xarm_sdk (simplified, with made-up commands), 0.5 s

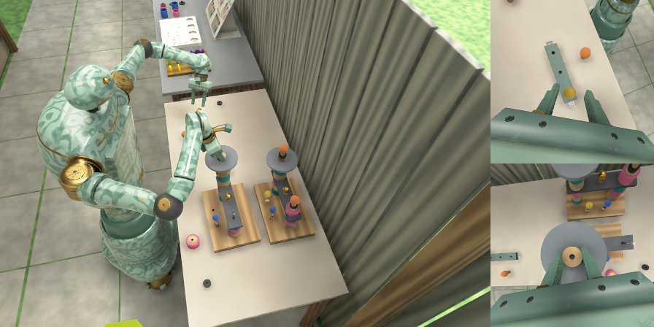R 518 -45 335, 32 13 -94, 38 -93 0, 35. L 356 466 141, -16 -47 -87, -95 31 0, 48. Base. Camera 625 -856 1309, -1 62 -79, 100 2 0
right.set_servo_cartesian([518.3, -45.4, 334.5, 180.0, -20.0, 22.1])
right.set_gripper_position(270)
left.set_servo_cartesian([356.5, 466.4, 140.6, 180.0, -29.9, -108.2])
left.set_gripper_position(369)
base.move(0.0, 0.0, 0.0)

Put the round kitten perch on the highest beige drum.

right.set_servo_cartesian([518.6, -45.6, 310.1, 180.0, -19.9, 22.1])
right.set_gripper_position(174)
left.set_servo_cartesian([356.8, 465.3, 101.7, 180.0, -29.9, -108.2])
base.move(0.0, -0.1, 0.0)
